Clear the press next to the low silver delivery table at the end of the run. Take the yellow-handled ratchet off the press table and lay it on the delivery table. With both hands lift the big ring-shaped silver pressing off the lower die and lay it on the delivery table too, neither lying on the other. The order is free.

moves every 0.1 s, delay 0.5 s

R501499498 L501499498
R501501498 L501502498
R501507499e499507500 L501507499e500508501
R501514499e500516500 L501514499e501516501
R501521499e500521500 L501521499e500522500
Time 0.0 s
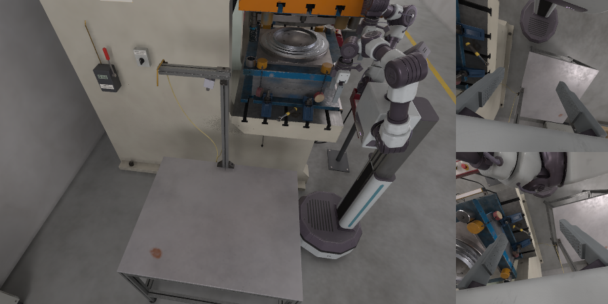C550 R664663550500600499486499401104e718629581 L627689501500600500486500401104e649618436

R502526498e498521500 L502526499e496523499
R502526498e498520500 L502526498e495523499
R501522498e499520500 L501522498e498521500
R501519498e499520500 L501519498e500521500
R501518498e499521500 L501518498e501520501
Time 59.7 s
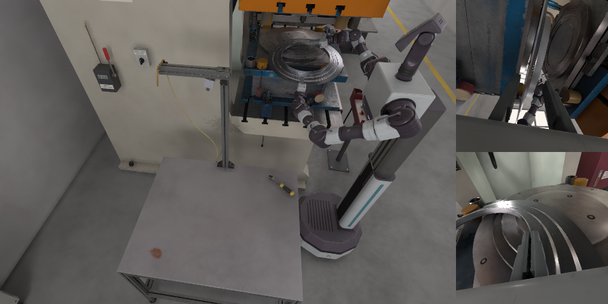C550 R641715692417535543541486590002e726714611 L617732602521488597497401488033e619732470

R501495498501500500500
hold
R502496498
hold
hold
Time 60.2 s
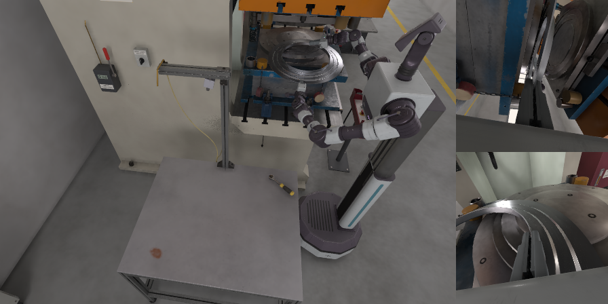C550 R641716692417535543541487590002e726714611 L618733603521488597497401488002e619732470

R501495498 L500495496
R501494497500500500500 L500492495500500501500
R500492495499500501500 L499488493499500501500
R499490493499500501500 L498484491499500501500
R497488489498500501500 L495480486498500501500
R495488484498500501500e495501502 L493479481498500501500
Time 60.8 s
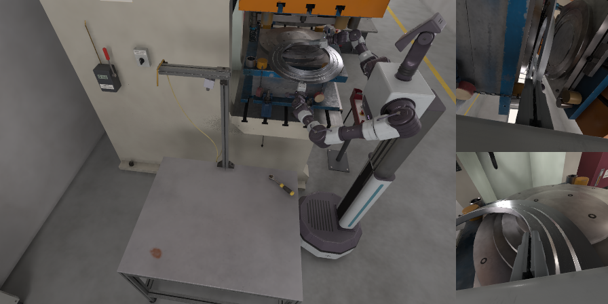C550 R641716692417535543541487590002e726714611 L618732603521488597497401489002e618732470

R492489477498500501500e495507499 L489481475498500501500
R490492471498500501500 L486485469499501501500
R487495464499500501500 L483489463499501501500
R485496459499500501500 L481492458499501501500
R484498457499500500500 L481494456
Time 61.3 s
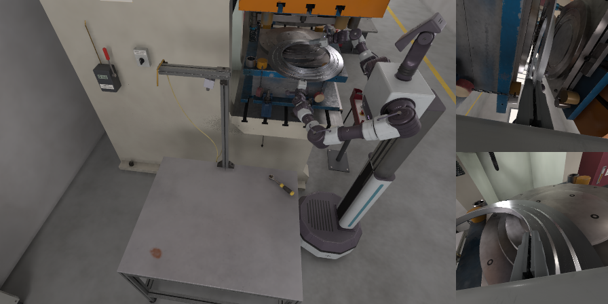C550 R639713689416536541541492591002e725714611 L616726599521493597498400493002e613729465

R485498457499500500500 L480495456500501501500
R485499457499501501500 L480495456499501501500
R485500457 L480495456499501501500
R484500457499500501500 L480496456499501501500e493488465
R483501458 L481497456e495488466
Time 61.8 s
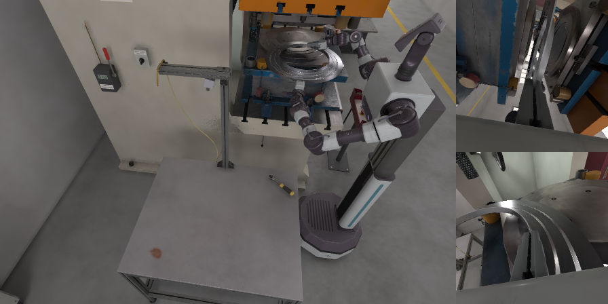C550 R632712672417537542543496590002e725721607 L607721582523497597499400497002e605726448

R480502459500498500500 L484500456500499501500
R478505460500496500500 L487503455500497501500
R475509462500494500500 L490508456500495500500
R472512463500493500500 L492511456500494500500
R469513464500491500500 L494514457501492500500
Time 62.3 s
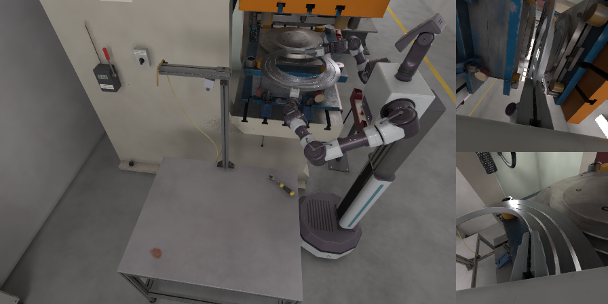C550 R622713648417537542545498589002e724726605 L594719558525499597500400499002e601721428

R468514464500490500500 L496516458501491501500
R467516464500490500500 L497517458501491501500
R467516463500490500500e471519493 L497517458500491501500
R469515462500490500500 L499516459500491500500
R470514461501490500500 L500515458501491500500
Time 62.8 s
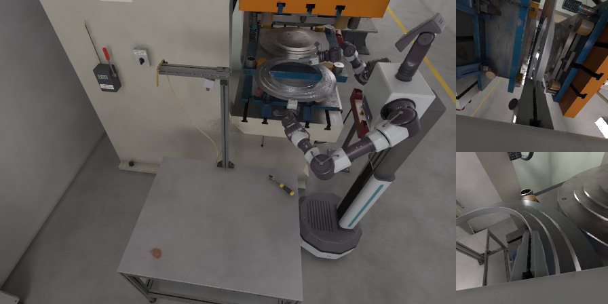C550 R608719630414537534537499593002e717728605 L589724538516500599500400500002e607723407

R474511459501490501500 L503512458501491501500
R478507457500491501500 L506508456500492501500
R483503455500491500500 L510504455500492500500
R487500454501491500500 L514502454501492500500
R490499452501491501500 L516501453501492501500e532481464
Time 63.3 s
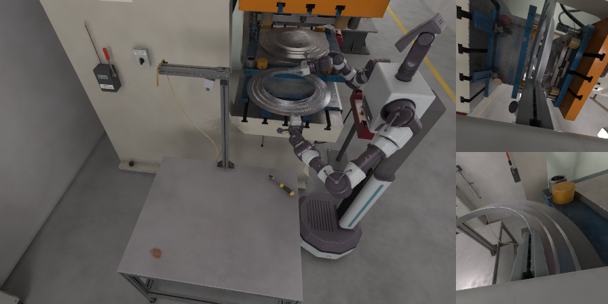C550 R590728611409538519520499598002e704737601 L587733517498500600499400500002e621727388

R492498452500492501500 L517499454500493501500
R492497451500492501500e474507490 L517498454500493501500
R492497451500491500500e472507488 L517499455500493500500
R491498451501491500500e471506487 L517499455500493500500
R491498450501491501500 L517499456500493501500
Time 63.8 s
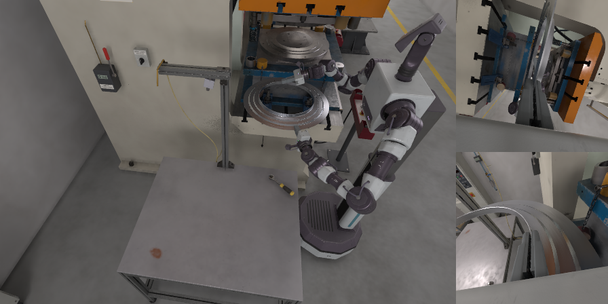C550 R579732587408538504504499600002e693742597 L591737494482500598499400500002e639722368

R492498451500491501500 L517499457500493501500
R493497451500492500500 L517499457500493500500
R491497451500492500500 L515499458500494500500
R489497452500492501500 L512499459500494501500
R486498454500493501500 L507499460500495501500
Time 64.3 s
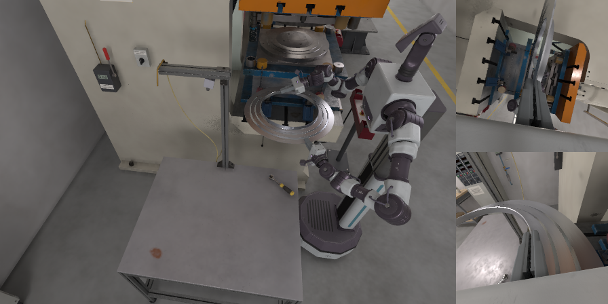C550 R573732561408538490489499599002e679746591 L599737471467500594500400500002e655706353

R483498455500494500500 L501499461500496500500
R479498458500495500500e474509456 L493499462500497500500
R476497459500496501500 L488500463500497501500
R475497461500496501500 L484500463500498501500
R474498461500497500500 L482499463500498500500
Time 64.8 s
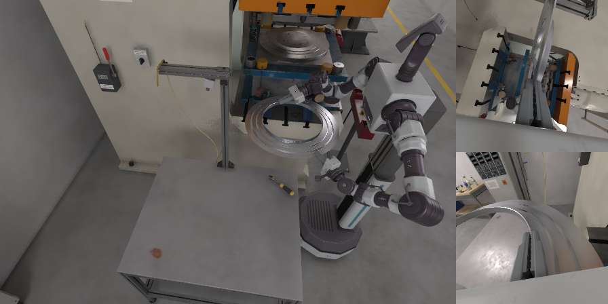C550 R567732534410537477475499597002e664750578 L605737448454500589500400500002e662689347

R473498462500497500500 L481499464500497500500
R473498462500497501500 L481499464500497501500
R474498462500497501500 L481499464500497501500
R474498462500497500500 L481499464500497501500
R473497461500497500500e467480491 L481499464500496501500
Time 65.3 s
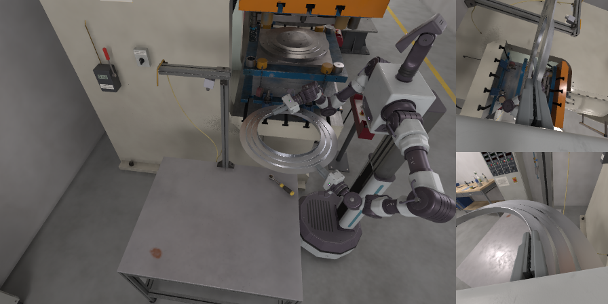C550 R555732511412537471468499595002e654755554 L599737428449500586500400500002e662682346

R473497461500497500500e467477491 L480499463500496501500
R474497462500497500500e466474490 L480499464500496500500
R474497462501497500500 L480499464500496500500
R475497463501497501500 L481499465500496501500
R476496464500497501500 L482498466500496501500
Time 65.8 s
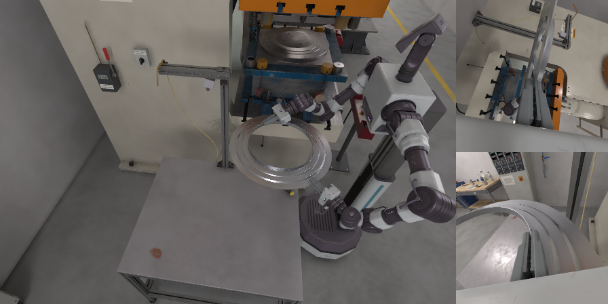C550 R539732489413537467464499593002e642749545 L588737409446500584500400500002e662683347

R480496469e477474479 L484498470500496501500
R484496477501498500500e480475485 L487498477
R490496486 L491498485500497500500
R495496493 L495498491500497500500
R499496498 L498498496500497501500
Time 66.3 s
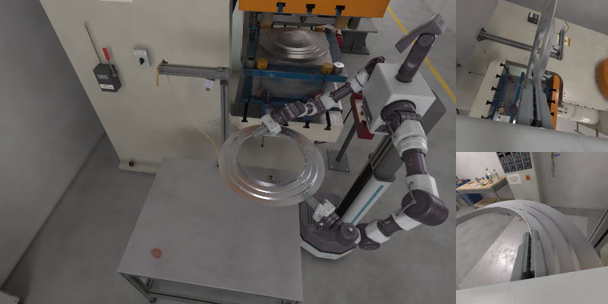C550 R524733468415537462459499591002e627737536 L577738390442501582500400501002e661691348

L500498498
hold
hold
hold
R501499503 L500500499
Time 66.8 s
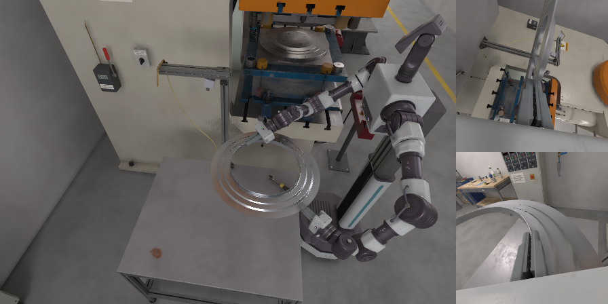C550 R517733457416538460457499590002e622730530 L571738380441501581499400500002e660697349

R502501503e498502498 L500502499e498508501
R502505503e498506498 L500506500e498512501
R502509503e498510498 L500510499e499515501
R501512503e498512498 L500513499e499518501
R502516503e498516498 L500516499e499522501
R502518503e498518499 L500519499e499524501
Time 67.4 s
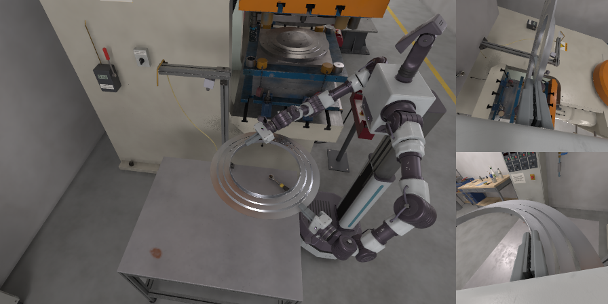C550 R517733457416538460457499590002e622730530 L571738380441500580500400500002e659698349

R502521503e499520499 L500522499e499528502
R501524503e499520499 L500525500e499531503
R501523503e499520499 L500524499e499529502
R502520503e499520498 L500522499e500527501
R502517503e499519498 L500519499e500525501
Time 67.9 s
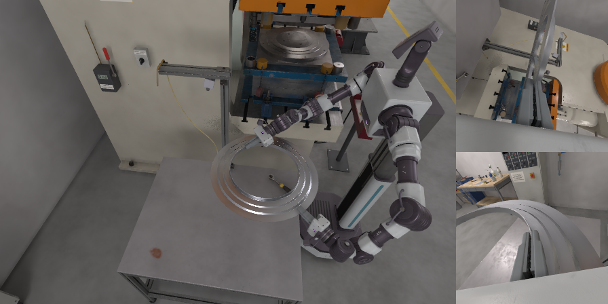C550 R517741457416538460457499590002e622739530 L571746380441500580500400500002e659707350

R502517503e498518499 L501518500e499524501
R502517503e498518499 L501518500e499524501
R501518503e498519498 L500519499e499525501
R501519502e498519498 L500520499e500526501
R501520502e498520499 L500521499e500527501
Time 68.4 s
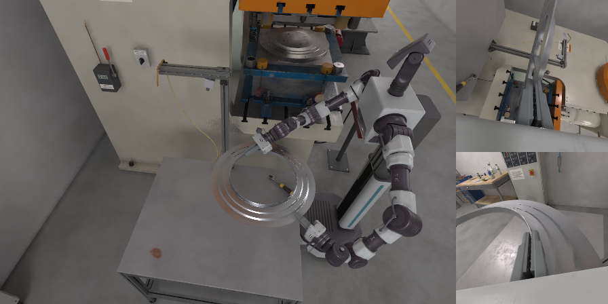C550 R517754457416538461457499590002e622751530 L571760380441500580500400500002e659720350

R501520503e499520499 L500521499e499527501
R501518503e499519499 L500519500e499525501
R502518503e499519499 L500520500e499526501
R502517503e499519499 L500519499e500525501
R502517503e499519498 L500518499e500525501
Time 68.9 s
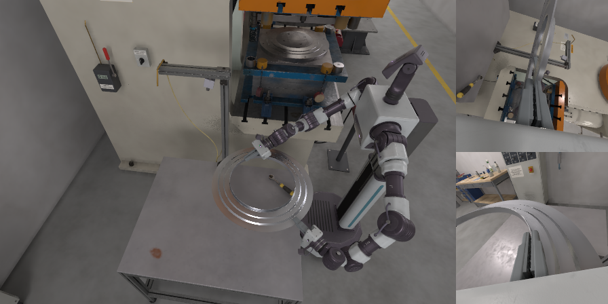C550 R517766457416538460457499590002e622763530 L571771380440501580500400500002e659732350

R501516502e498518498 L500517499e499523501
R501518502e498519499 L500519499e499525501
R501520503e499520499 L500521499e499527501
R501519503e499520499 L500520499e500526501
R501519503e499520499 L500520499e500526501
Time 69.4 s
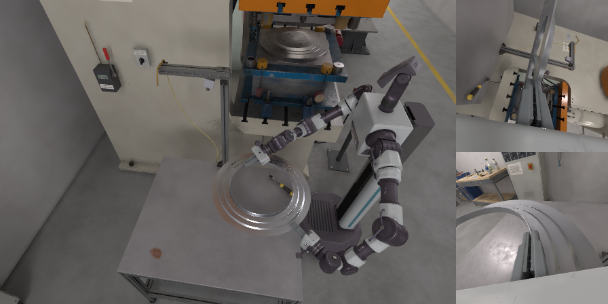C550 R517778457416538461457499590002e622774530 L571783380441500580500400500002e659743350

R501518503e498520499 L500519499e500525501
R501519503e498520499 L500520499e499525501
R501518503e498520499 L500520499e499525501
R501520503e499521499 L500522499e500527502
R501520503e499520499 L500521499e500527501
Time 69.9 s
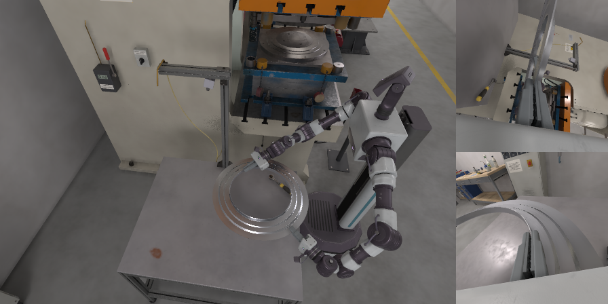C550 R517789457416538460457499590002e622786530 L571794380440500580500400500002e659755350

R501519502e499519499 L500520499e500525501
R502517502e498519499 L500518499e499524501
R502518503e499519499 L500519499e499524501
R501517503e499519499 L500518499e500523501
R501517502e498519499 L500518499e500523501
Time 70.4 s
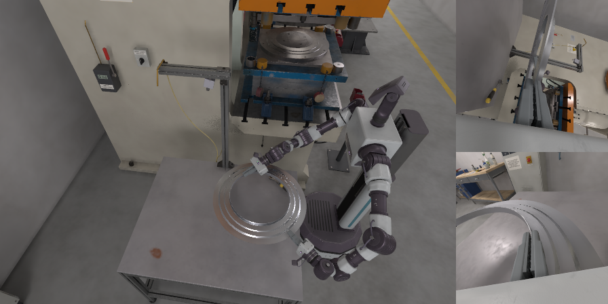C550 R517801457416538460457499590002e622798530 L571807380440500580500400500002e659767350

R501518502e498519499 L500519499e500525501
R501518503e499520499 L500520499e500525501
R501518503e499520499 L500520500e499525501
R501517503e498519499 L499518499e499524501
R501515502e498518499 L499515499e500521500
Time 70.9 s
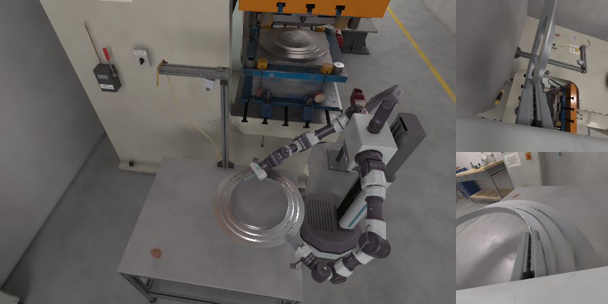C550 R517813457416538460457499590002e622809530 L571818380440501580500400500002e659778350

R501511502e498517499 L500512499e501518499
R501508502e498512499 L500509499e500515500
R501504502500500501500e499507499 L500505499e499511501
R501500502 L500502499
hold
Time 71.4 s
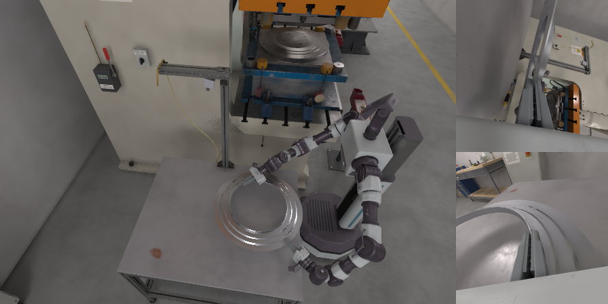C550 R517824457416538461457499590002e622820530 L571829380441501580500400500002e659789350

hold
R501498503
hold
hold
R499500501500500500500 L498498498500498500500
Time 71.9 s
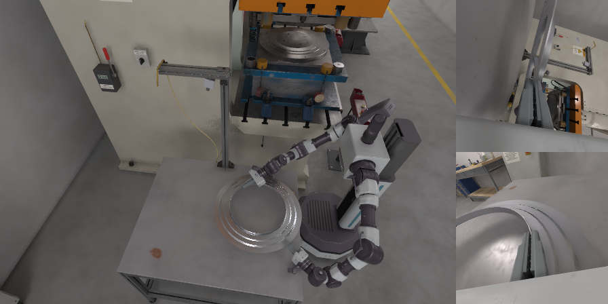C550 R517828457416537460457499590002e622825530 L571833380440500580500400500002e659793350

R497502500499500500500 L495498496499498499500
R493506497498500499500 L492498493498498499500
R490510494497500498500e494490491 L489498491497498498500
R488513493496500498500e491486491 L487498489496498498500
R487514492496500498500 L486499489496498498500
R489514494497500498500 L488501491497498498500
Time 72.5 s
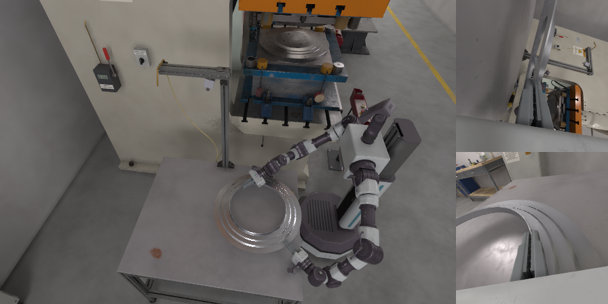C550 R516829457416538460457501590002e622824529 L570833380440502580499400501002e659792349

R493511496498500499500 L491502493498498499500
R497508500 L495503496
R499504501500500500500 L498503498500498500500
R500502503 L499502499
R501500503
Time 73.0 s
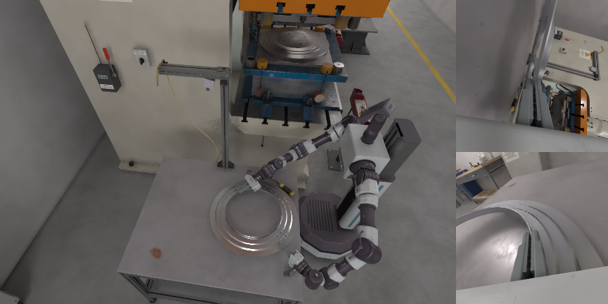C550 R510838452418538457457509590002e619819524 L564834375440510580494401509002e656791350

hold
L499498499
hold
hold
L502498501500500500500
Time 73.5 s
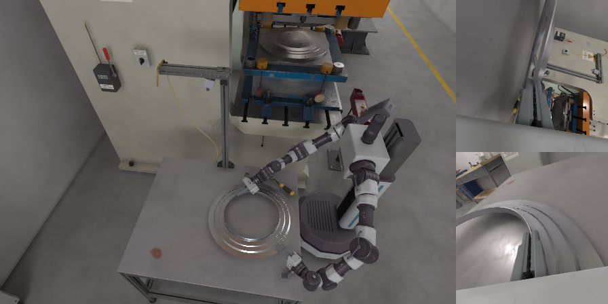C550 R508842451419539457457510590002e619818521 L563836374441512580493401509002e655793351

hold
hold
hold
hold
R500497502 L500498501500500500510
